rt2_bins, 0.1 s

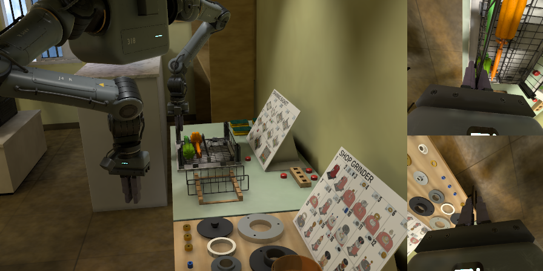R 250 -313 251, -1 0 -100, -94 -34 1, 12. L -122 442 153, 1 0 -100, 86 51 0, 8. Base. Camera 895 -990 742, -50 80 -34, 86 51 -4

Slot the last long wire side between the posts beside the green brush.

0 128 128 128 128 128 128 223 125 131 125 128 130 131 255 128 128 128
